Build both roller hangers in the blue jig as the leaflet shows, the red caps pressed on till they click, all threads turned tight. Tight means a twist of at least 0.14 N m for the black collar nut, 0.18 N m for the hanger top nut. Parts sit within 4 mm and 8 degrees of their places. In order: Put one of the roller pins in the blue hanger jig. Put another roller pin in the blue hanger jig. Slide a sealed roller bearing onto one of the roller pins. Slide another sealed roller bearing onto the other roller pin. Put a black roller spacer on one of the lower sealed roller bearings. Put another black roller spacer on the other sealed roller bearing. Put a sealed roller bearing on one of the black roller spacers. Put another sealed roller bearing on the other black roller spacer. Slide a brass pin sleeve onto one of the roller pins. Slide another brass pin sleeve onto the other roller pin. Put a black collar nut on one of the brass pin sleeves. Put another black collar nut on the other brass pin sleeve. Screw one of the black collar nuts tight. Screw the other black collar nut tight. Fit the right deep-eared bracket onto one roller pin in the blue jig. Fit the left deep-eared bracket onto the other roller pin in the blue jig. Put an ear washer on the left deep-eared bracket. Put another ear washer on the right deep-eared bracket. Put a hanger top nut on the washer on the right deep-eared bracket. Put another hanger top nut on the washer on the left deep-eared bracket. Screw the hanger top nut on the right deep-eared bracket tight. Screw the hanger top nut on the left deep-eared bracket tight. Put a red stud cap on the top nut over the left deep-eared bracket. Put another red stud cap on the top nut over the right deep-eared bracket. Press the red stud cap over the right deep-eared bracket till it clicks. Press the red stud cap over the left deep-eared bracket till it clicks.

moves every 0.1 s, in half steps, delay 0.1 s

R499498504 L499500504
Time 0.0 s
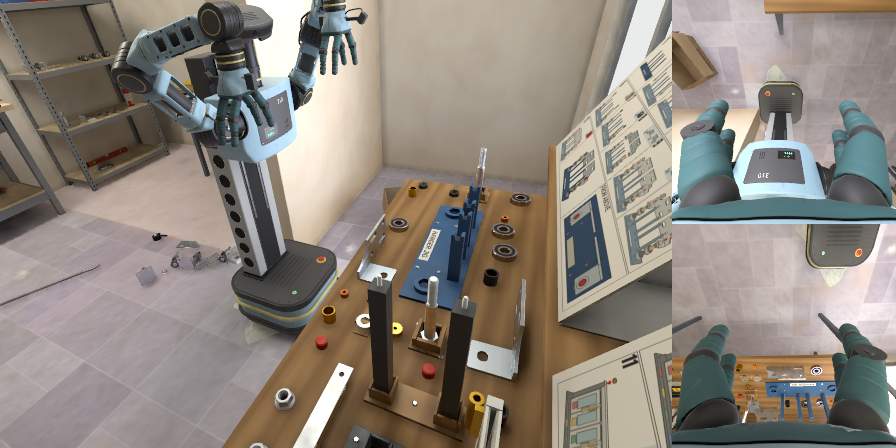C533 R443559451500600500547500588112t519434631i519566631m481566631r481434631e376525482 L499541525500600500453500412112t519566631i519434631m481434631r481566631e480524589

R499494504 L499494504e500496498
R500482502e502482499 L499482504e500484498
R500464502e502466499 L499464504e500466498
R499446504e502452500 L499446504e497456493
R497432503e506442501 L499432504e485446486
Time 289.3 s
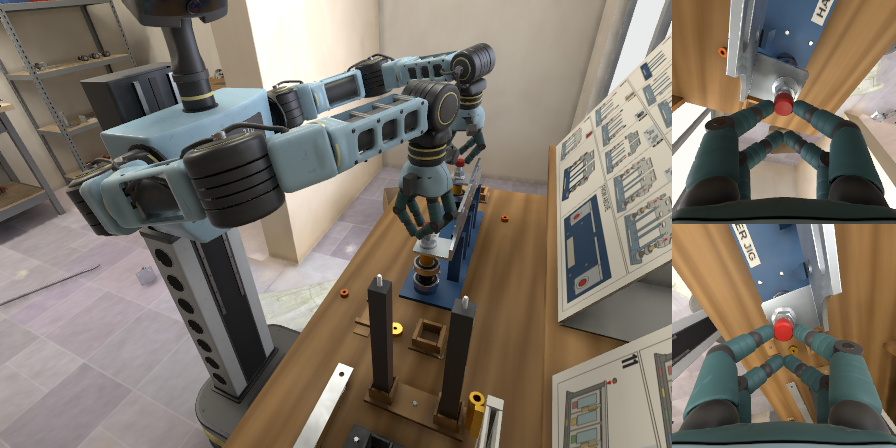C533 R531591383500600500568500427017t518483630i519516630m481506628r481493628e466539341 L569590458502598517401500512017t519516630i519483631m481493627r481506628e520549507

L498506500
R496502499
hold
hold
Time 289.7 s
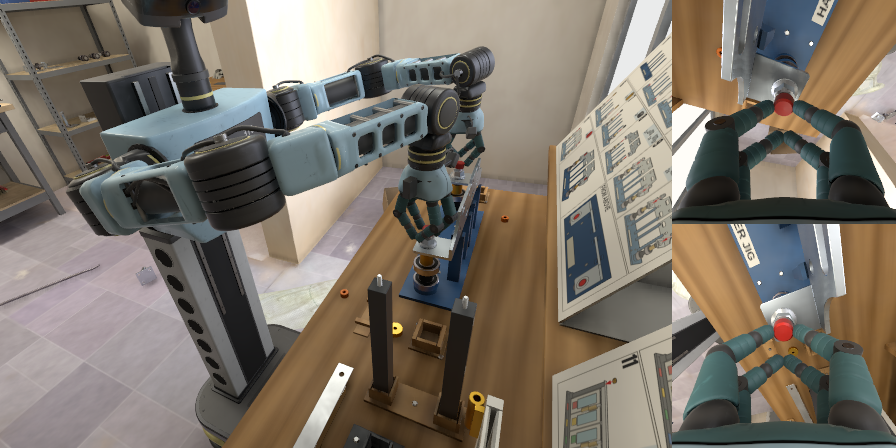C533 R531592383500600500569500427017t518483630i519516630m481506628r481493628e466540341 L569591458502598517401500512017t519516630i519483631m481493627r481506628e520549508

hold
Rt500504499i500493498m500499499r500501499
Rt500501500i500499500m500500501r500499500
Rt500498500i500502500m500502500r500498500
Rt500496500i500504500m500504500r500496500
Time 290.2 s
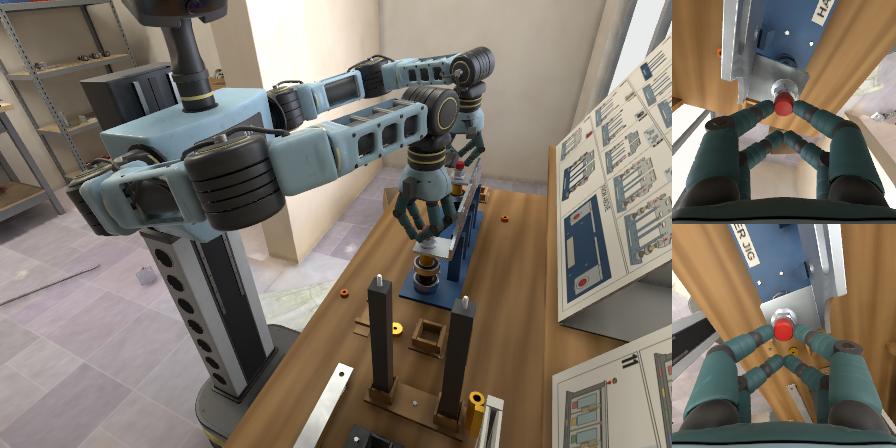C533 R531593383500600500568500427018t518483631i519517631m481506628r481492628e466540341 L569591458502598517401500512017t519516630i519483631m481493627r481506628e520549508

Rt500493500i500507500m500511501r500490501 Lt500493498i500514495
Rm500513502r500488502
Rt500497500i500504500m500512502r500489502
Ri500501500m500508502r500493502
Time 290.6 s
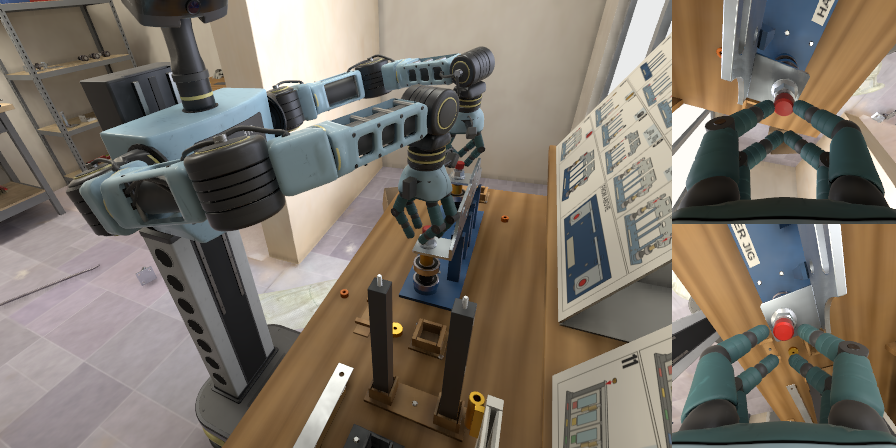C533 R531592383500600500569500427030t518476631i519523631m481515629r481484629e466540341 L569591458502598517401500512017t519516630i519483631m481493627r481506628e520550508

R498496500
R496492499m500503501r500497501
R496486499
R496484499
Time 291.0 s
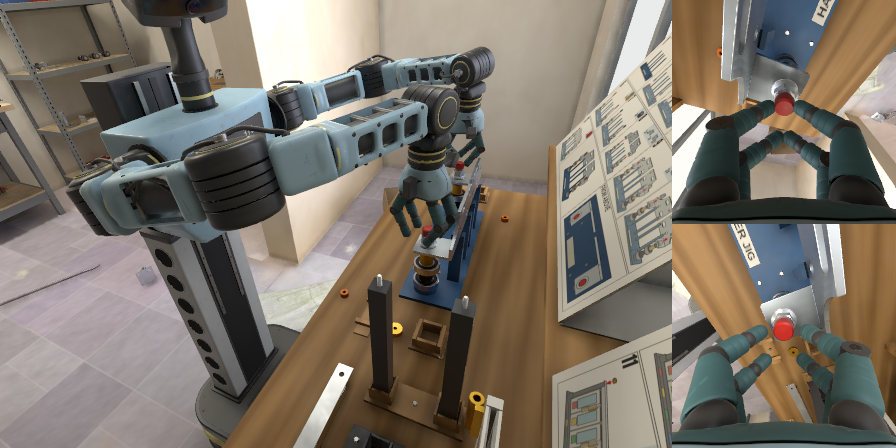C533 R531592383500600500569500427032t518476631i519524631m481522631r481478630e466540341 L569591458502598517401500512017t519516631i519484631m481493627r481506628e520550508

R496482499
R495484503
R488488507
R480492516
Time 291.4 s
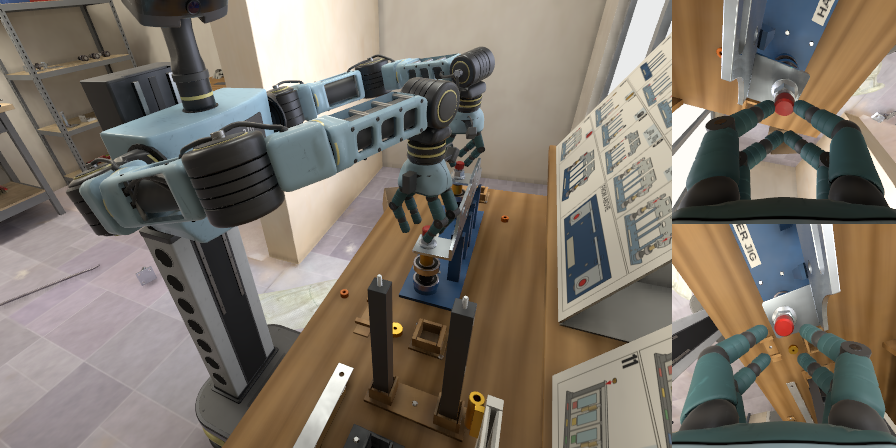C533 R531590383500600500568500427032t518476631i519524631m481523631r481476631e466539341 L569591458502598517401500512017t519516631i519484631m481493627r481506628e520550508

R477496521
R477498521
R482500514
R488500507
